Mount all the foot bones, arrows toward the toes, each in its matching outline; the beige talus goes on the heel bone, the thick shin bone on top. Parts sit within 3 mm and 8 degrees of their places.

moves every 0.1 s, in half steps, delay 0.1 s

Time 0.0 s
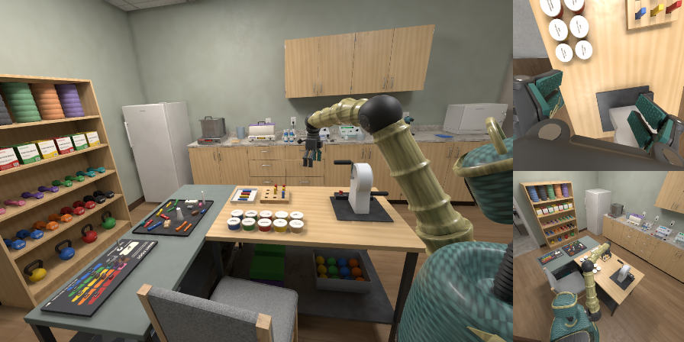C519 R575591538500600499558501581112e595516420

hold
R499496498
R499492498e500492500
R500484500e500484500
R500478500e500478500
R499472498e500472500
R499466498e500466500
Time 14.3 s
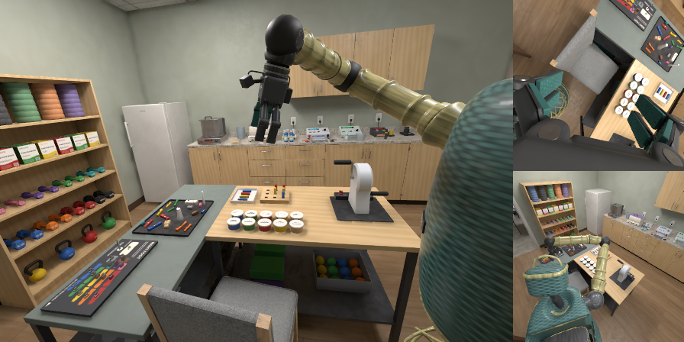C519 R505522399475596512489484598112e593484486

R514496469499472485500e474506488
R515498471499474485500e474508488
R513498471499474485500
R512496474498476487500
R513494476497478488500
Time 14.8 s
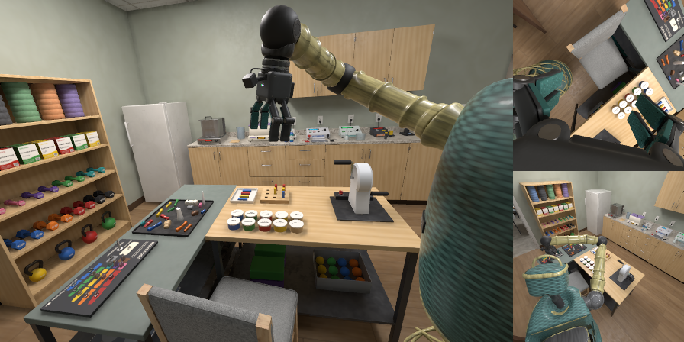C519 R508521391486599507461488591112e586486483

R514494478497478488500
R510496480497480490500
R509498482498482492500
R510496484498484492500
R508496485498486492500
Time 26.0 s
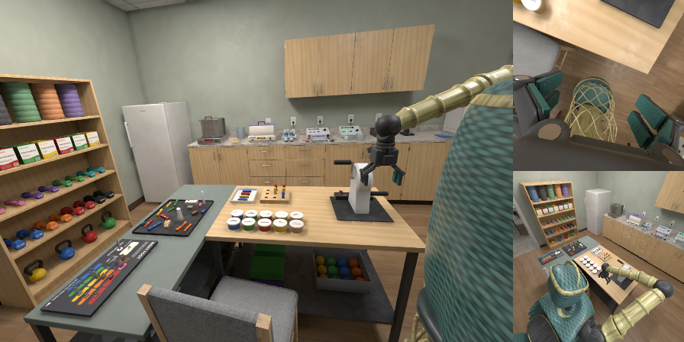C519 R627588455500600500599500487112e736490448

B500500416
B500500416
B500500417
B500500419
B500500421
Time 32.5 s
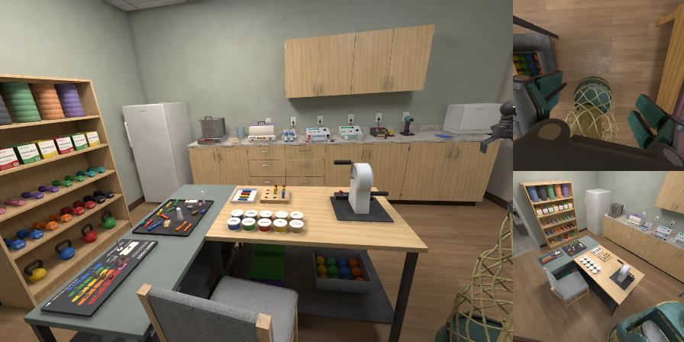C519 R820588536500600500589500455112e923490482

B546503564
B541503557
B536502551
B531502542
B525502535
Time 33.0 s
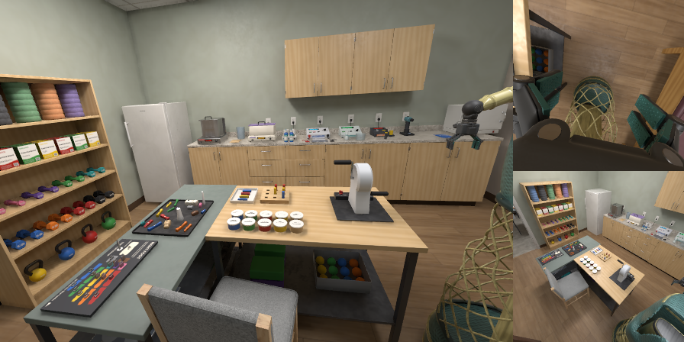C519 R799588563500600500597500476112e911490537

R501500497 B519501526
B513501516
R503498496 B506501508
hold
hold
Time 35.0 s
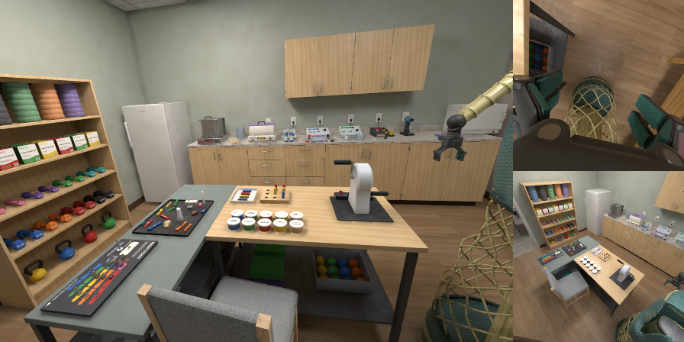C519 R791609570500600499599500483112e882473556

R512516507502502499500e472476494
Re487490497
hold
hold
R500500500
R500500500
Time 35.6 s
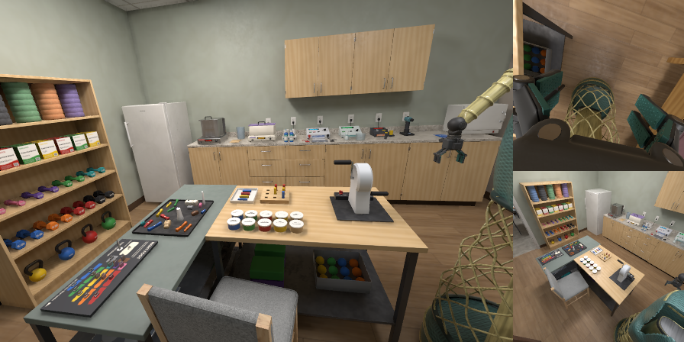C519 R793612571500600500598500482112e875467555

B501500500
B504500500
B510500500
B516500499
B521500497
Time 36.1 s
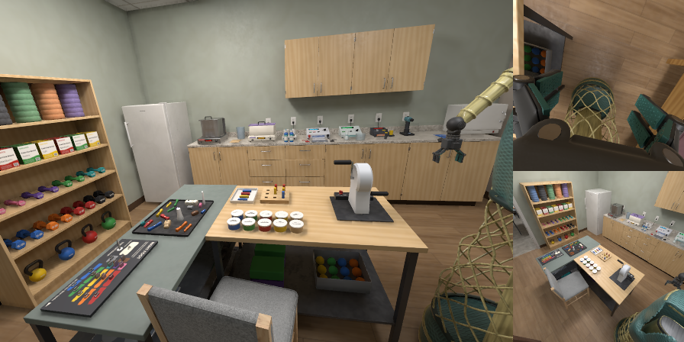C519 R793611574500600500598500482112e875467557

B526500497
B532500496
B537500496
B542500497
B546499498
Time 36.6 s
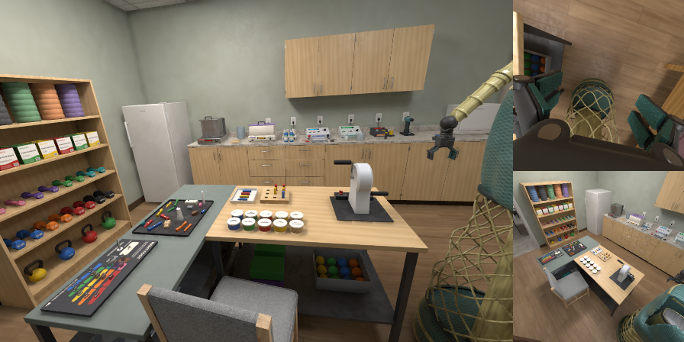C519 R796612591500600500598500482112e877467573

B550499498
B554499499
B558499500
B561500501
B562500501
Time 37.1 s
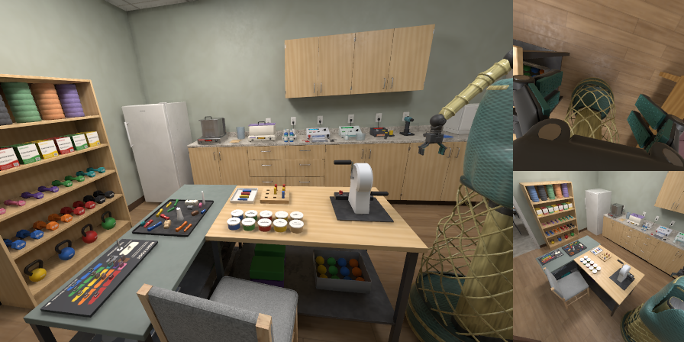C519 R802612620500600500598500482112e883467600

B564499499
B566499499
B567500502
B567500502
B567500500
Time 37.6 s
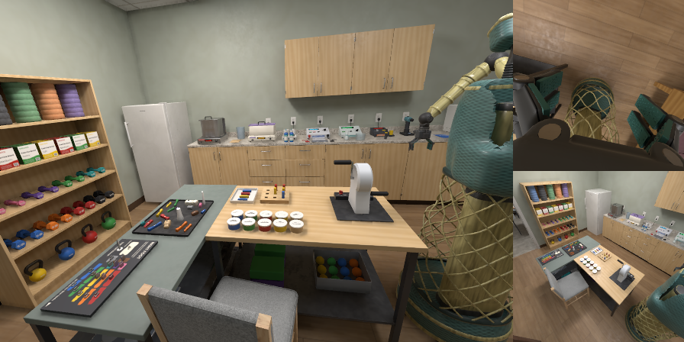C519 R809612656500600500598500482112e889467636

B566500500
B565500500
B563500500
B561500500
B559500499
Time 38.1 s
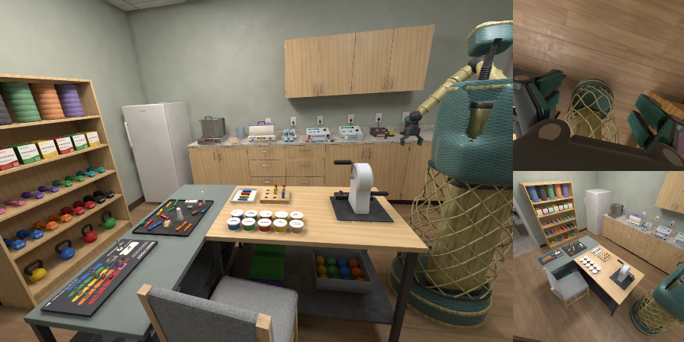C519 R815612692500600500598500482112e896467671

B556500499
B552500500
B548500500
B544500500
B539500500
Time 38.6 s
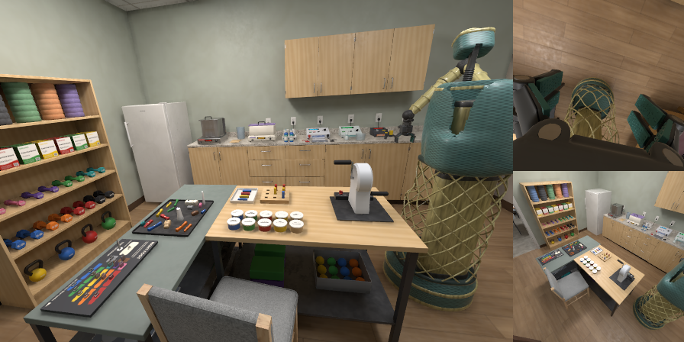C519 R820612720500600500598500482112e901467701

B534500500
B529500500
B524500500
B518500500
B512500500
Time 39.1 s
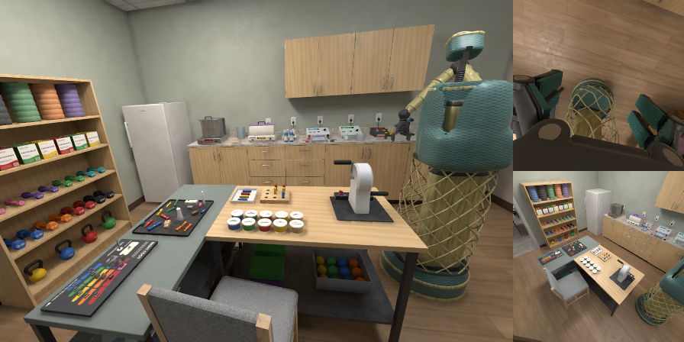C519 R823612737500600499598500482112e904467719

B506500500
B503500502
B504500507
B508500513
B513500519
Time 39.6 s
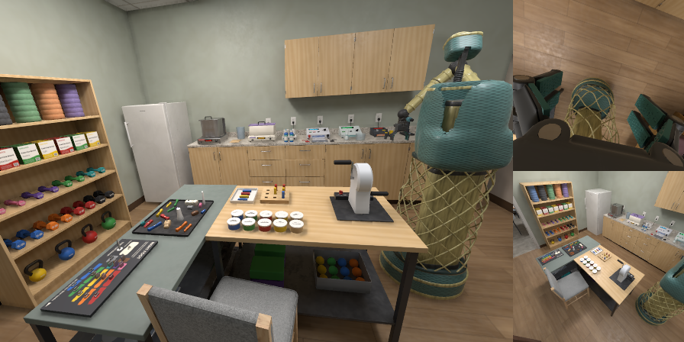C519 R822611740500600500599500483112e904467723

B518500526
R498500501 B522500532
B526501538
B531501545
R496502502 B535501549
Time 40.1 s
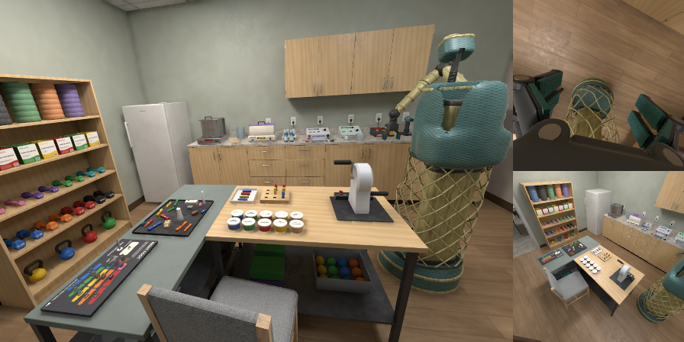C519 R807611751500600500600500495112e892467743

B538502554
B542502560
B546502564
B548503568
R498502501500498500500 B550503572
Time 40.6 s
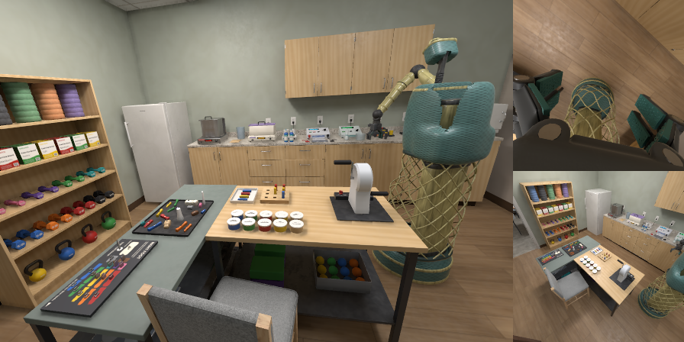C519 R777612768500600500598500517112e863467777

R497500499 B553504574
B555504577
B556504578
B557504581
B558505582
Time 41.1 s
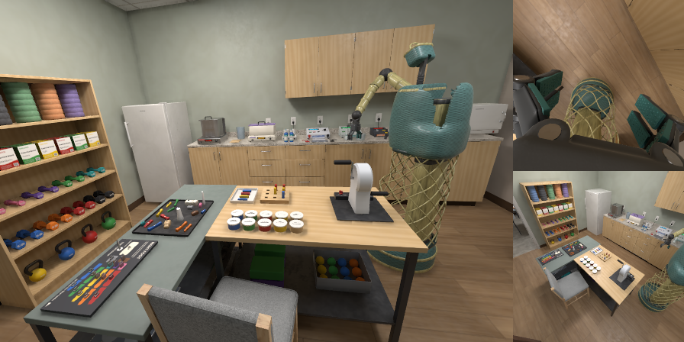C519 R733612779500600500589500546112e813467812

B559505583
R496500497 B559505581
B558505581
B557505580
B556505577
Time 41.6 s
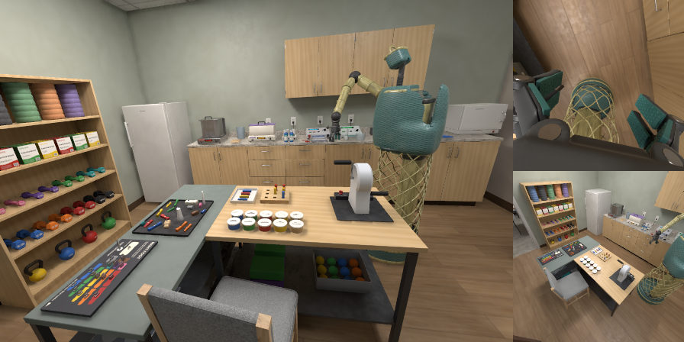C519 R683612774500600500569500572112e749468832

B555504575
B553504573
B551504572
B548504567
B545503562
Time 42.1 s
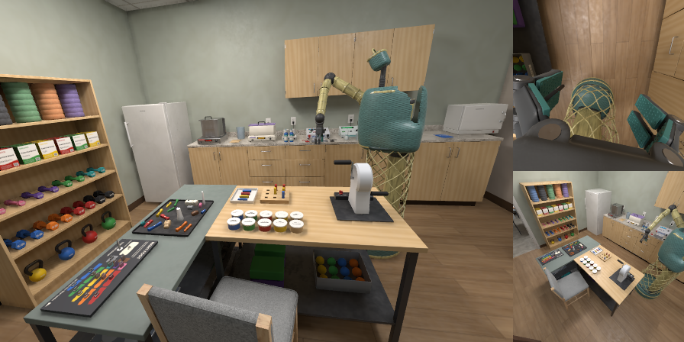C519 R642612758500600500546500589112e687468832

R504498498 B542503558
R503498501 B538503555
B535503548
B531502542
B527502535
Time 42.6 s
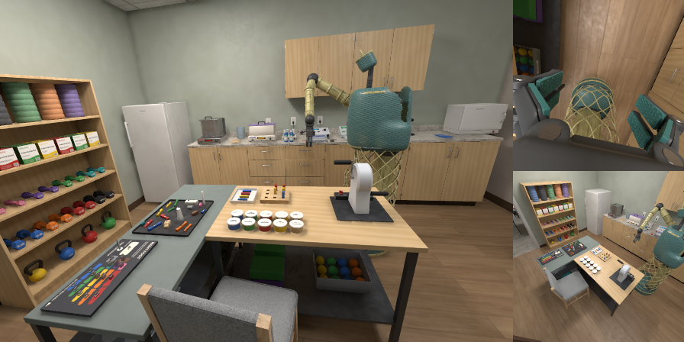C519 R616612738500600500525500597112e642467819

R504498503 B523502530
B518501522
B514501516
R503498501 B509501512
R501500502500502500500 B504501506
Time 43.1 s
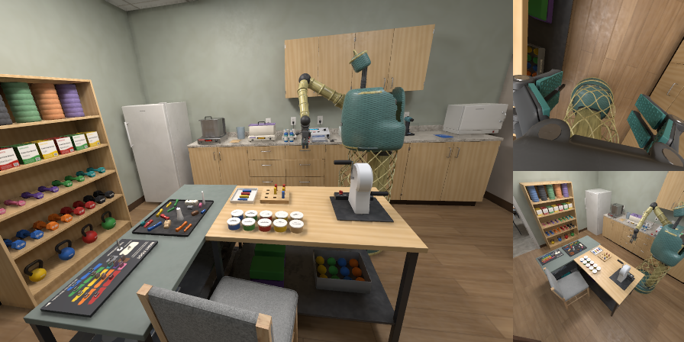C519 R605612727500600500515500599112e620467809

B502501503
R502498499 B503501502
B505501502
B508501501
B511501499
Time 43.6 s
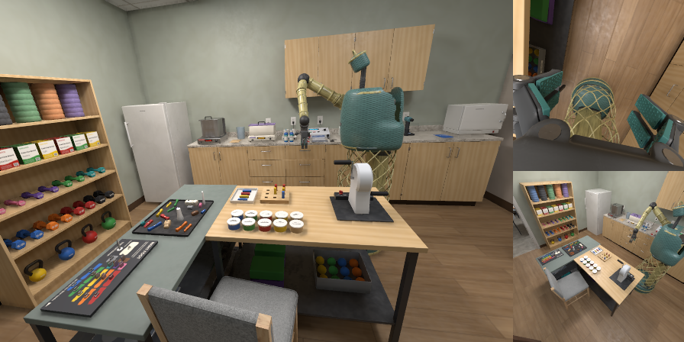C519 R602612726500600500515500599112e617467809

B514501497
B517501496
B520501495
B523501494
B525500492
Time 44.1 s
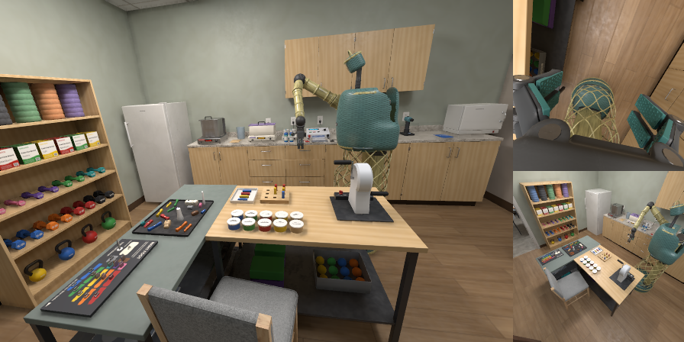C519 R593612726500600500514500599112e608467808

B528500490
B531500490
B533500490
B536499490
B539499490
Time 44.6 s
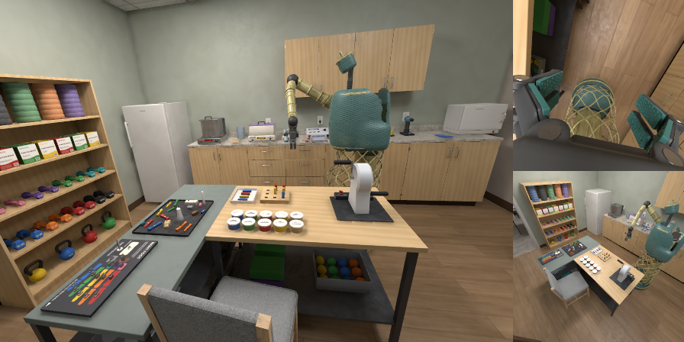C519 R576612728500600500514500599112e591467810

B541499492
B543499493
B545498493
B547498494
B549498497
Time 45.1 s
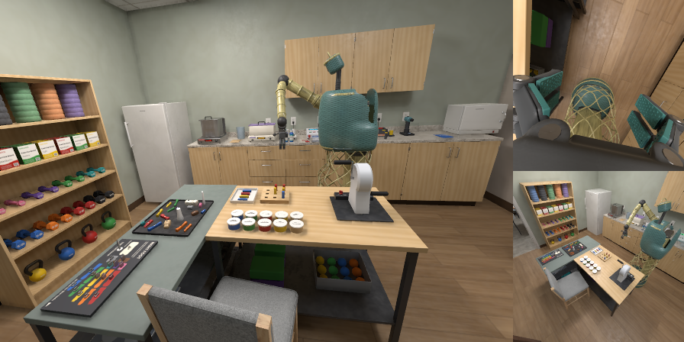C519 R553612734500600500516500599112e570467815

B552498498
B554498499
B556499501
B557499502
B559499501
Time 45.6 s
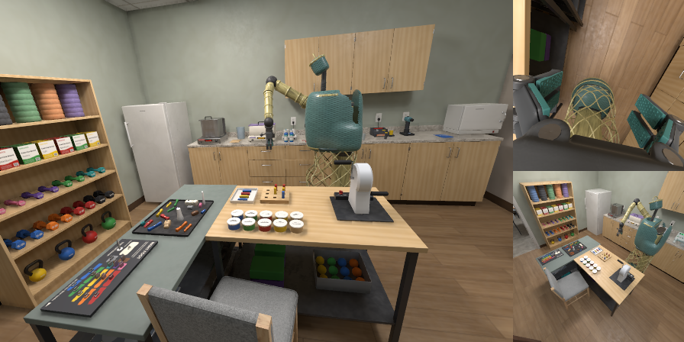C519 R523612739500600500516500599112e542467820

B560499501
B561499501
B563499502
B565499502
B565499502
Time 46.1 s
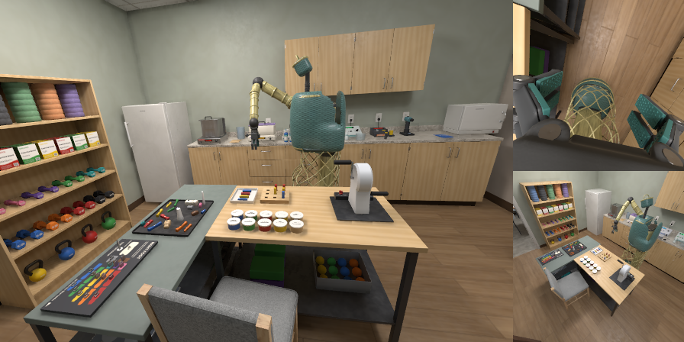C519 R490612745500600500517500599112e509467826

B566499502
B567500501
B568500501
B569500500
B569500500
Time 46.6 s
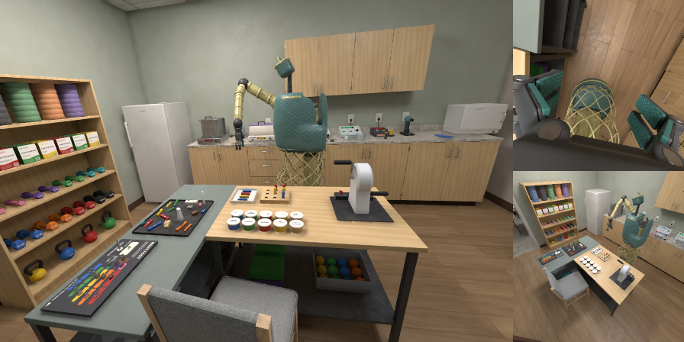C519 R453612751500600500517500599112e472467832

B569499499
B570499499
B570500502
B571500502
B570500500
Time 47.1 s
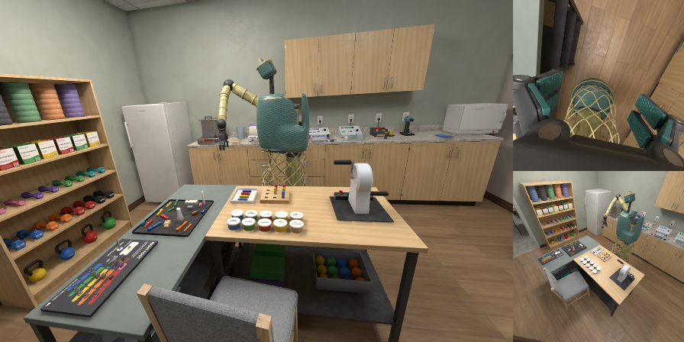C519 R415612757500600500517500599112e434467838

B569500500
B569500500
B569500500
B568500500
B568500500
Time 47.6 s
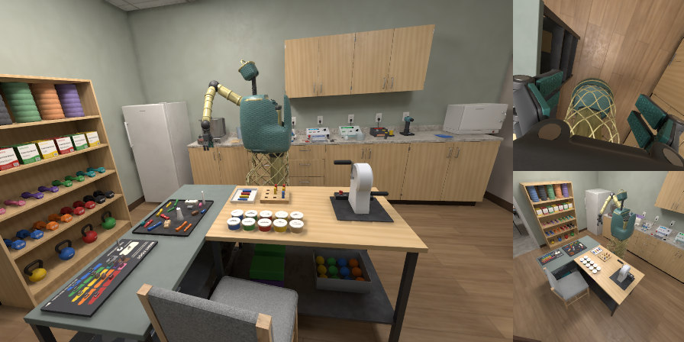C519 R377612763500600500517500599112e396467845

B568500499
B566500499
B565500500
B564500500
R502500499 B563500499
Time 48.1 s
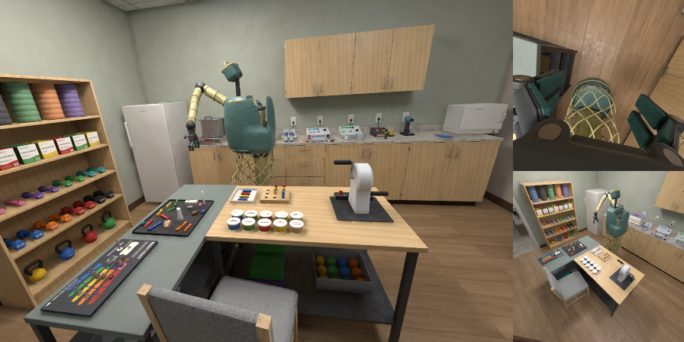C519 R340612770500600500517500599112e360467851

B562500499
B560500499
B559500500
B557500500
B555500499
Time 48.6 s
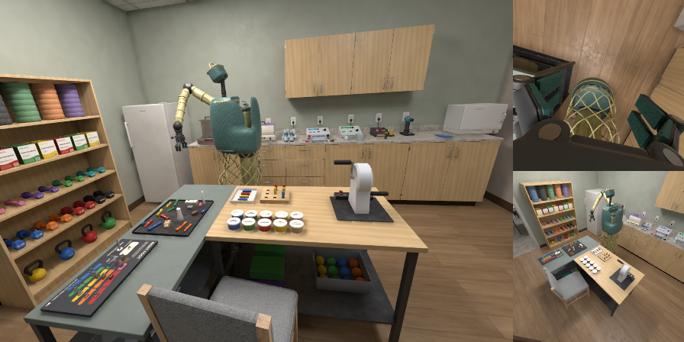C519 R307612775500600500517500598112e326467857

B553500499
B551500500
B550500500
B547500499
B545500499
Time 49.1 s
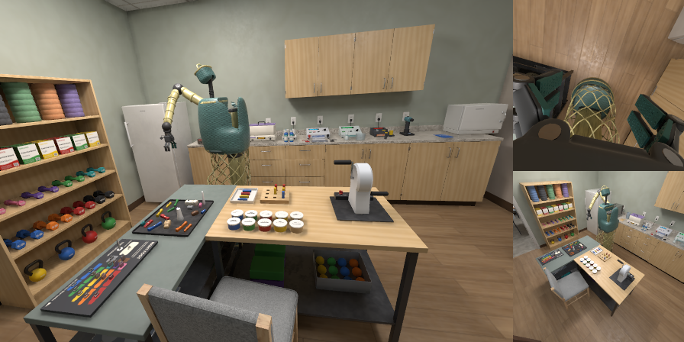C519 R279612780500600500518500598112e297467862

B543500500
B541500500
B538500500
B535500500
B533500499
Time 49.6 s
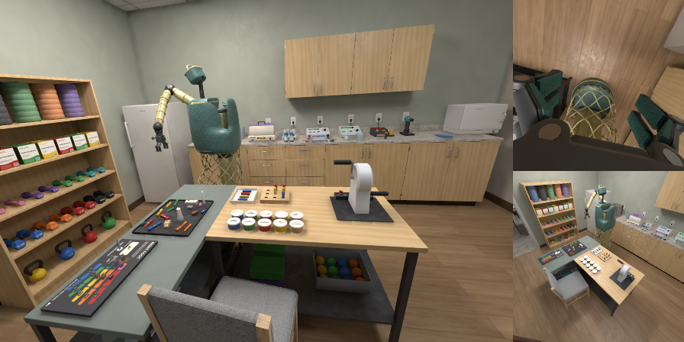C519 R256612784500600500518500598112e274467866

B530500499
B528500500
B525500500
B522500500
B520500500
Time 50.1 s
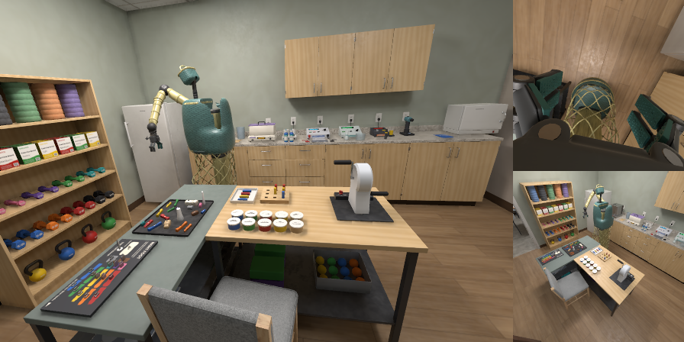C519 R241612787501600500518500598112e258467869

B517500499
B514500499
B511500499
B508500500
B506500500
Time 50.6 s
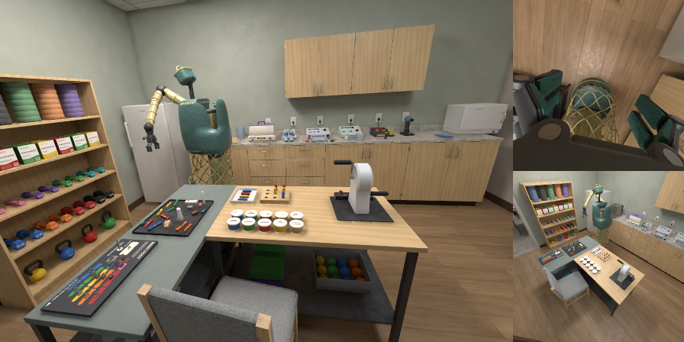C519 R233612789500600500518500598112e250467870

hold
hold
hold
hold
hold
